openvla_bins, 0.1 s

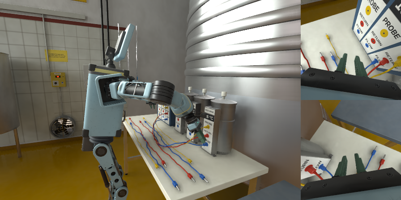R 315 238 843, 48 87 -12, -49 15 -86, 24. L 27 83 1555, 18 72 68, 95 7 -32, 24. Base. Camera 546, 1 -98 -18

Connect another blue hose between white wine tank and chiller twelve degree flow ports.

126 135 121 127 143 131 56 122 133 131 129 114 125 56 128 128 128
